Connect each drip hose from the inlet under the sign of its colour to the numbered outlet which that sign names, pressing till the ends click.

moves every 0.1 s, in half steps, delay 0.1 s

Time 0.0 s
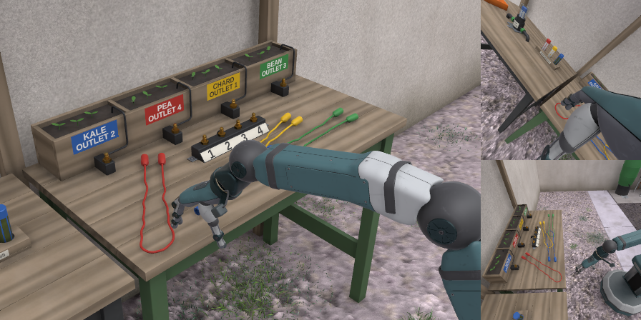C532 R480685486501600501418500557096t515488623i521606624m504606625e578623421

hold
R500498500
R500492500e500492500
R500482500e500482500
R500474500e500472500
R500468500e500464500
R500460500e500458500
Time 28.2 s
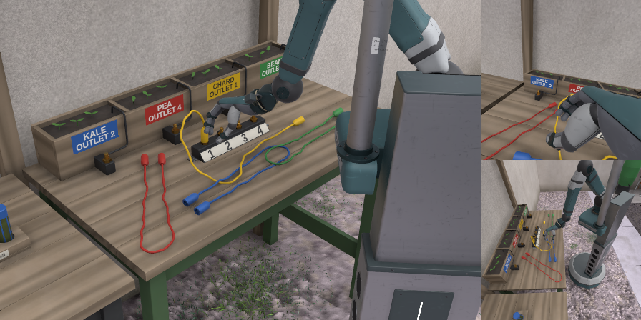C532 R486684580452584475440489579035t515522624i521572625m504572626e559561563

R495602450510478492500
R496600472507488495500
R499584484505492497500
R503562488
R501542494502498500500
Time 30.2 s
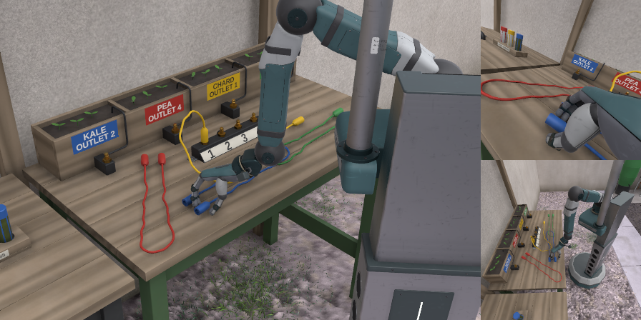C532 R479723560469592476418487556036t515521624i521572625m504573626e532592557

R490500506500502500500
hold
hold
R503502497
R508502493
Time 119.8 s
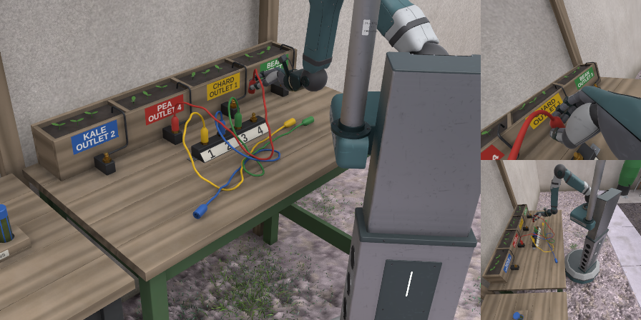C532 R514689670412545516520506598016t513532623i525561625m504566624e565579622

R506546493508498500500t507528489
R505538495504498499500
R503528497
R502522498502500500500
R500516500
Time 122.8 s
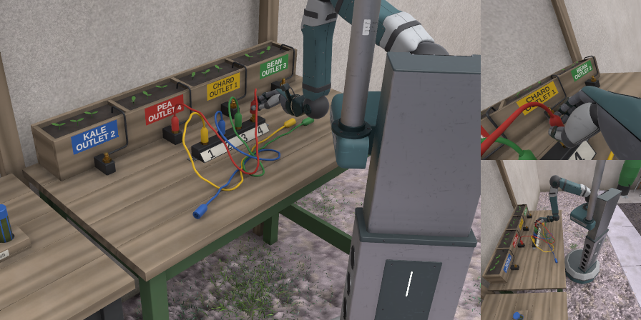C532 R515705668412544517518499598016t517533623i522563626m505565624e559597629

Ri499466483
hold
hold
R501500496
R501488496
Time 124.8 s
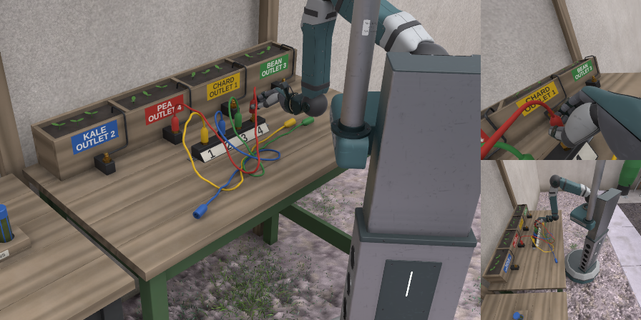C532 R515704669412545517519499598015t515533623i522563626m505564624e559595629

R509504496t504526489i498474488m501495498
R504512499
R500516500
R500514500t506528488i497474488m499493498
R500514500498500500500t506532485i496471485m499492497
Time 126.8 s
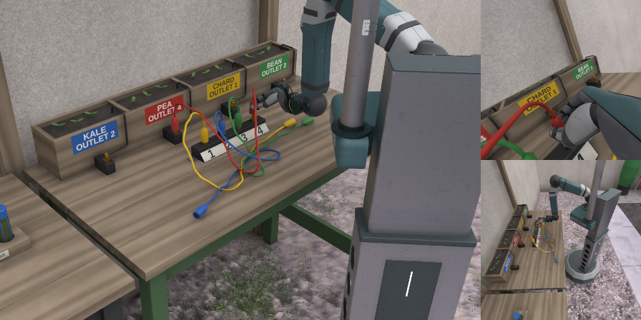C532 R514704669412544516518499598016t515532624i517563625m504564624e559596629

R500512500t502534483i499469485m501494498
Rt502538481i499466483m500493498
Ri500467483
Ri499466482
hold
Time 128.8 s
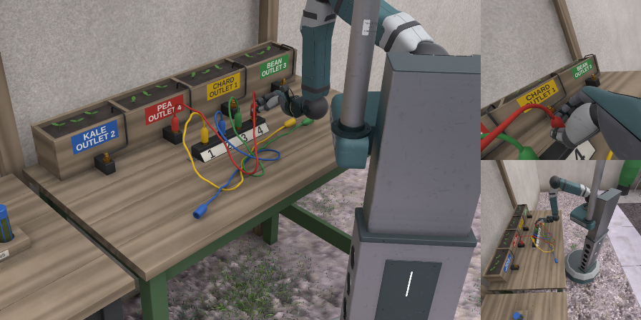C532 R515706667412545516518500598015t513533623i520562625m505565624e558597629

R498518491494500501500t506530486i499473487m500494498
R497526487492500500500t507534484i501470486m500492498
R498532483490500500500t508537481i501467484m500490497
R496536481490500500500t507537480i498470486m499487495
R494542478488498497500
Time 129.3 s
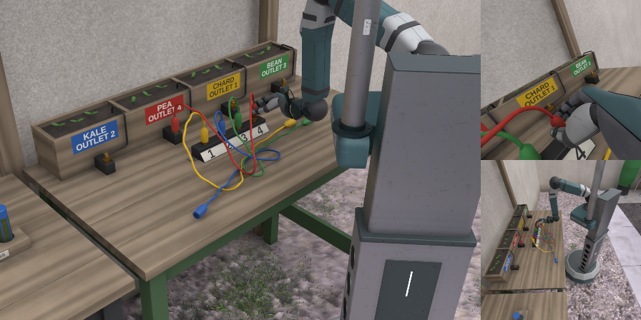C532 R515707667411543515519503598016t514534623i522564626m506568625e558599629

R493548476486498497500
R493546474486498497500
R495534476t504528484m498480493
R496530481
R498520491491500496500
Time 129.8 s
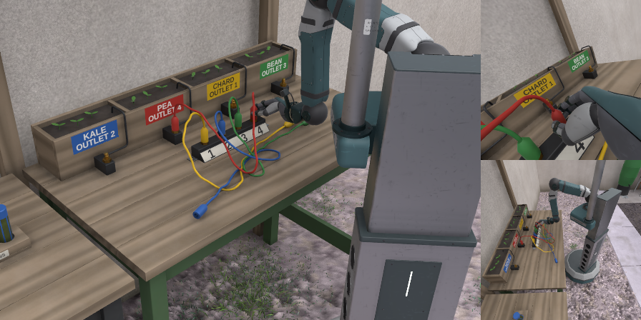C532 R514711666410542514519507598015t518543620i524572627m506575626e557601629

R500512500491502496500
R499504506
R501502506493502496500
R501502504
Rm501483494
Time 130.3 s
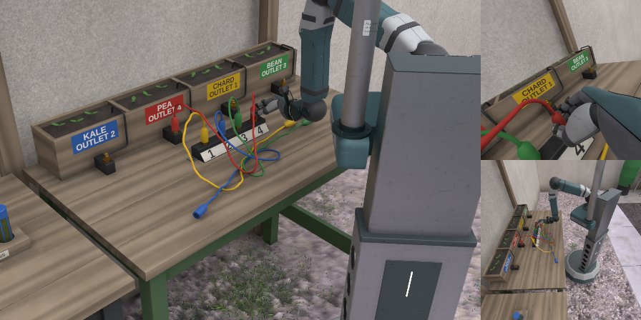C532 R514710667411544514520508598015t515539621i522568627m504571626e558599629

hold
hold
R500500500500500500500 B500500500
hold
Rt507533482m500484494
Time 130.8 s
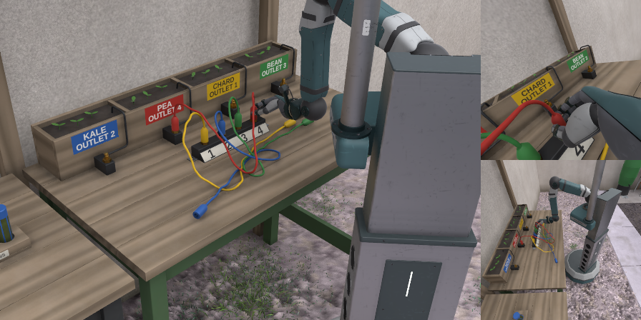C532 R514709667412544514520509597015t514539621i522567627m504570626e558598629

hold
R500500500
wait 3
Rt506527486i498472489m501487495
Rt502511496i499489497m500495498
Rt500499500i501501500m500501500
Rt501497500i502502500m500503500
Rt501495501i501504500m500504500
Rt501487502i500507499m501507500
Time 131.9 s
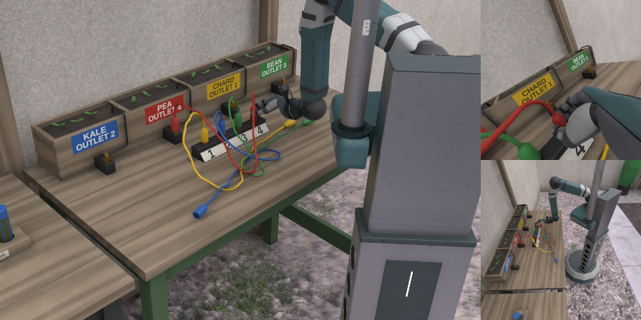C532 R514709667411544514520509598019t513537621i521570627m503573626e558598629

Rt501486502i500505498m501505499
Rt501489502i500501499m501499500
R502498500i500498499m500495499
R517488498500502500500m500495500
R534474495500504498500
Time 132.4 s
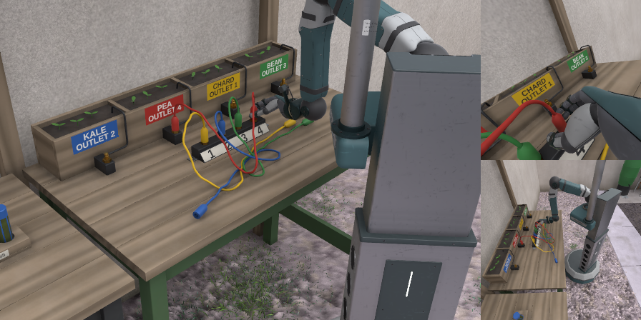C532 R514709667412544514520509597037t515522624i521574625m504576626e558598629

R540446496505502489500i500499500
R539418500511496480500
R532394505515490468500
R525386507517486461500
R522396511518482455500
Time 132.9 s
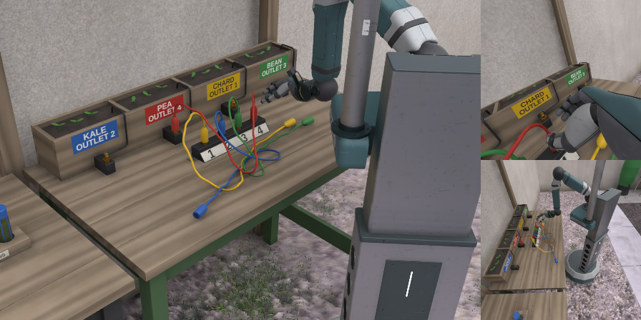C532 R524693667419556516519500598036t515522624i521573625m504573625e568578623

R520414512518478453500
R517440514518476453500
R519462514517474452500
R519482514517472452500
R519496514517472452500
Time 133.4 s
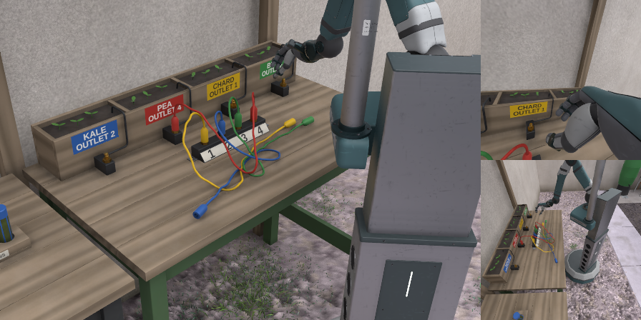C532 R531674670446583514494480598036t515522624i521572625m504573625e583557607

R518506512514470454500
R518512512514468456500
R520524512514468456500
R520538512514466456500
R520560512513466458500
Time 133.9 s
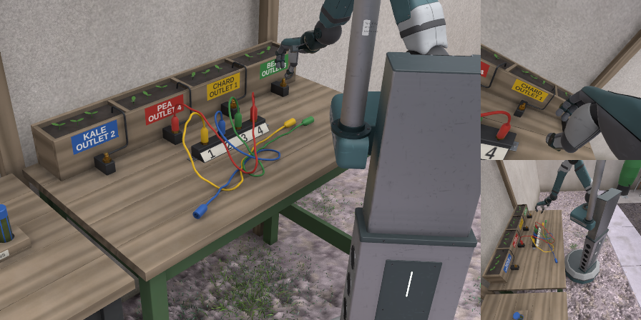C532 R537676674481597516458477588036t515522624i521572625m504573625e585555606

R520580512511466459500
R518598512510466461500
R516606510509470467500
R515598507506476473500
R511580505505480479500
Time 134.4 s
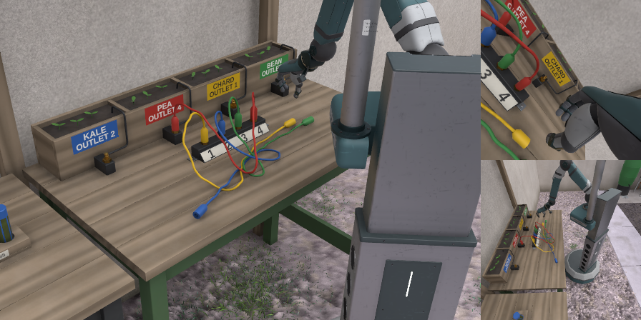C532 R543699677510596525427490568036t515522624i521572625m504573625e578568619

R508556502505486487500
R506538501504490491500
R504520501
hold
hold
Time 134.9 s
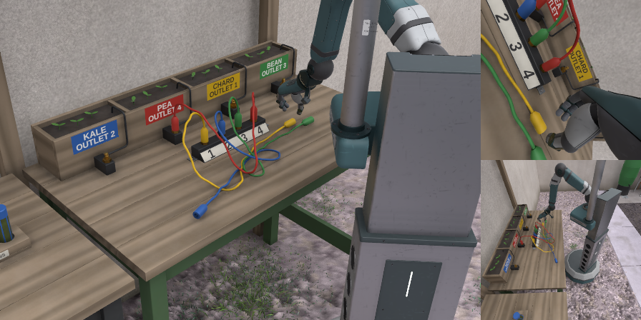C532 R545713678519594530418498558036t515522624i521572625m504573625e574578627

hold
R493508494498500502500t500502500i500499500m500499500
R488520487495502503500t501511498i500493499m500496499
R488530487t501506499i500496499m500497499
R490536490498500502500t502520495i500487497m501492498
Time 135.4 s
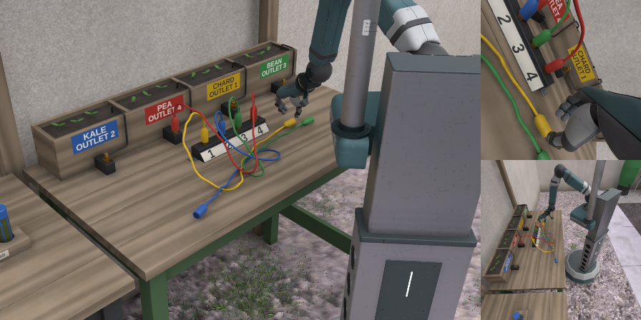C532 R544716677518594528419498558028t515527623i521569625m504571625e573580628

R495536493498500502500t500503500i500498500m500498500
R499528496t499493502i500504502m500501501
R498520498t499487503
R498518500t500492502i500498501m500497501
hold
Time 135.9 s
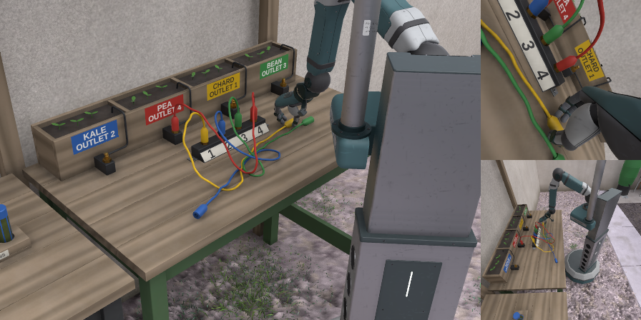C532 R543723675517595527419498559028t515526624i521569626m504569625e570586631

Ri500494500m500495500
R502500498t500501500i500494500m500494500
Ri500494500m500495500
Rt500500501i500493500m500495500
Ri500499499m500494500
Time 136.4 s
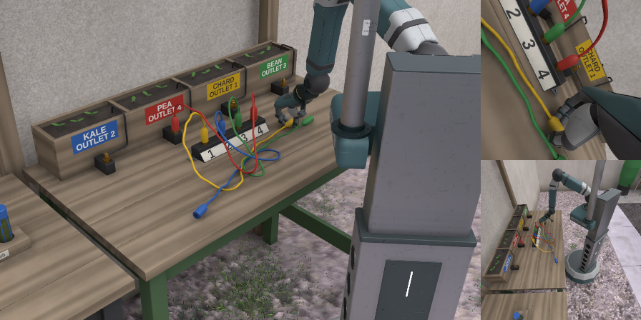C532 R543723675517595527419498559021t515525624i521561626m504561626e570587631

Rm500494500
Rt500504499i500499499m500499499
Rt502521494i499486496m500495497
Rt503536486i498476491m501490494
Rt506546478i498469485m501485492
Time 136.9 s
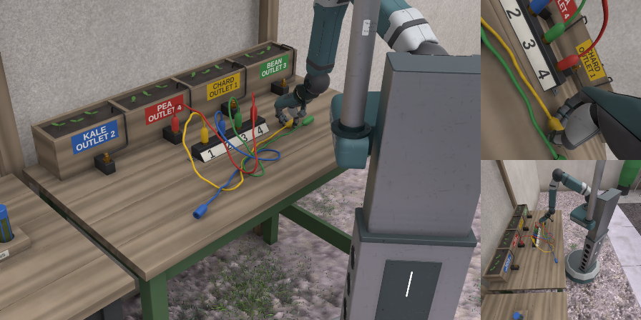C532 R543724675517595527419498559017t515526625i521559626m504558625e570587631

hold
Rm500484492
Rt508545478i495471485
Ri497470484
hold
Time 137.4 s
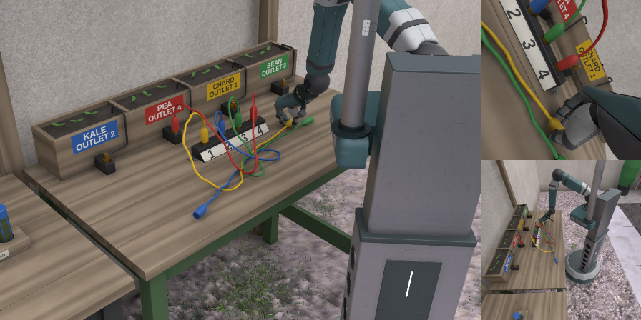C532 R543723675517595527419498558015t513527624i522557626m501558625e570587631

R498498500
R493478492500498500500
R487454485500496500500
R485424484499500504500
R486402491500504508500
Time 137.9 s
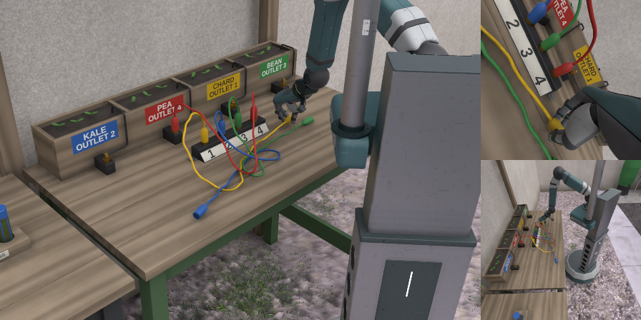C532 R541717673516595527418498557015t513527624i521557626m501557625e570583628

R488386497499510512500
R487380501496516518500
R479386510494524527500
R472402516494530536500
R464434523493534541500
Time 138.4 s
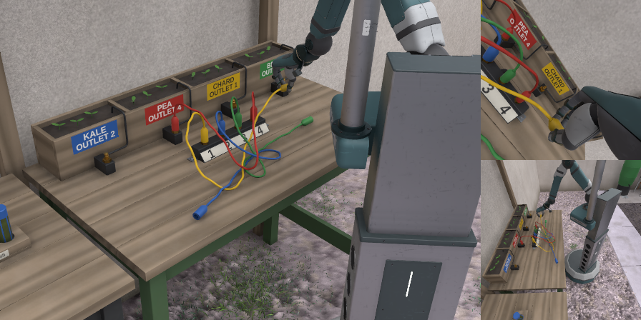C532 R536687674503597523429485569015t513527624i521557626m501557625e579562613

R460462526492534545500
R455484529492534547500
R455496527491532549500
R455500527489530551500
R456502525489528551500
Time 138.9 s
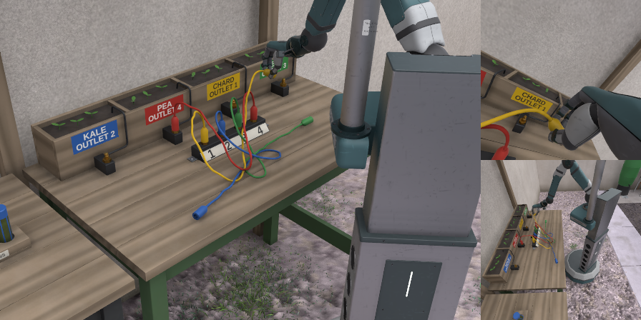C532 R523679681467592519464469588015t513527624i521557626m501557625e578562612

R456504525489526553500
R458506526487524552500
R458508526486522554500
R458508526486520554500
R460510524484518554500
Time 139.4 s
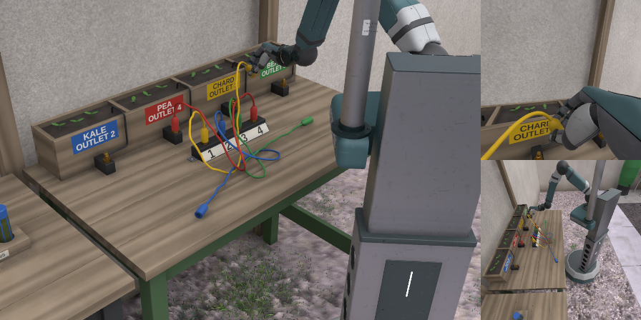C532 R510680687431570520500472596015t512527624i521557626m501557625e571572620

R462512523485514552500
R467510519486512544500
R474508515488508534500
R483506511493506525500
R490504508496504518500
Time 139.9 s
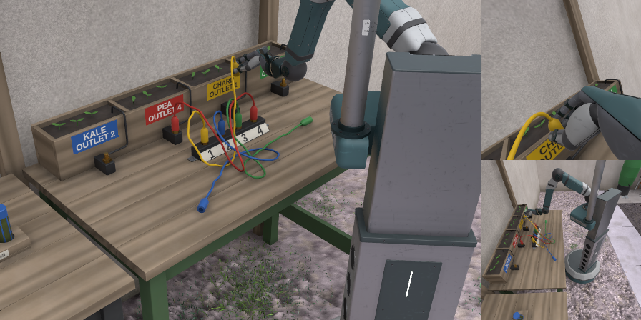C532 R500681692411541522519488598015t512527624i521557626m501557625e564584626

R495500505498502510500
hold
hold
R502500500
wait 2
R500512500498500500500
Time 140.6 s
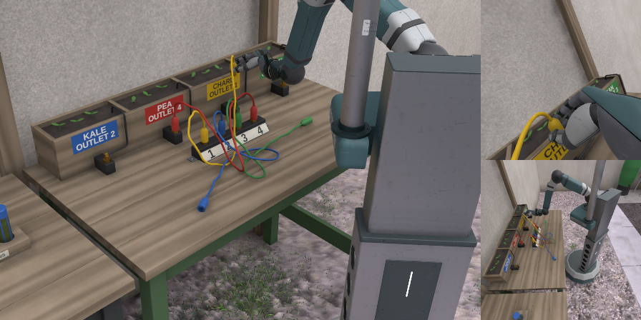C532 R499682693409536523521491597015t512527624i521557626m501557625e563587627

R500526500496500499500
R502538502494502499500
R501546504492502498500
R501550504492502498500
R502550502492502498500
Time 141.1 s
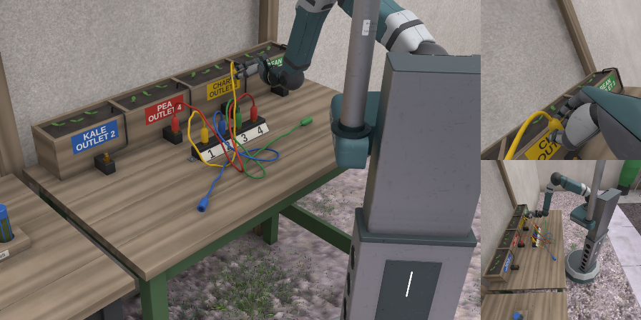C532 R499689694410537522521494598015t512527624i521557626m501557625e561592629

R503544503494502499500
R502536502496502499500
R502528500
R502520500
R502516500
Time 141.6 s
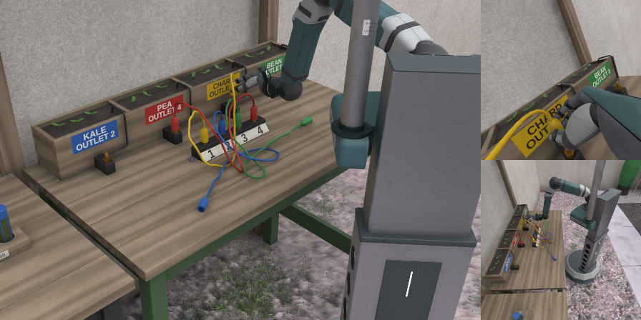C532 R499700694410539521522499598015t512527624i521557626m501557625e559600631

R500516500m504486493
R500514500
R500514500
R502514500
R502516500
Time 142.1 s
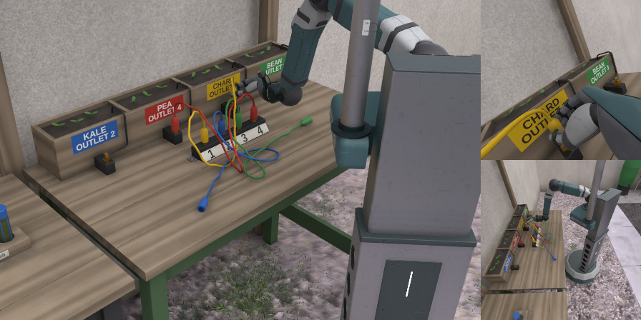C532 R499704694410539521522498598015t513527624i522557626m504558625e559604632

hold
hold
R500512498
hold
hold
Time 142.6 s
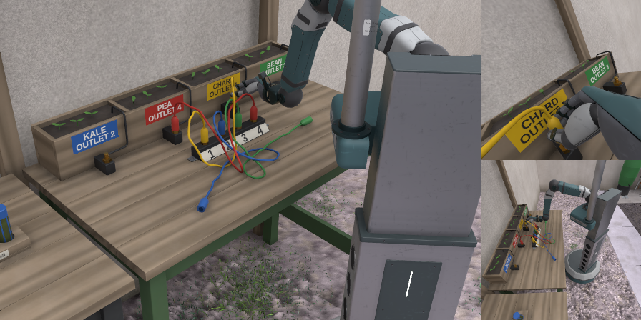C532 R499705695410538521522498598015t515527624i522558626m504558625e559605633

hold
hold
hold
Rt504544478m500485493
R500504498
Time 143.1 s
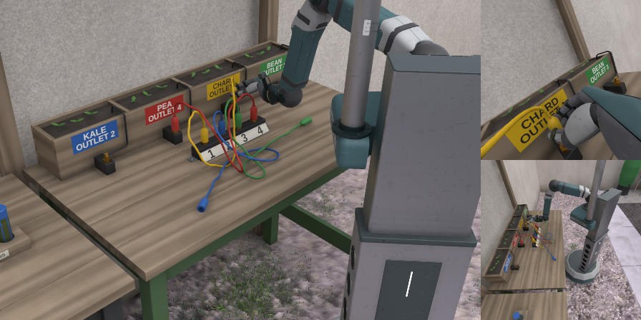C532 R499705695410538521522498598015t515527624i522558626m504558625e559605633

R498494498
R499490496
R497490493
R497498495500498500500
R498508498
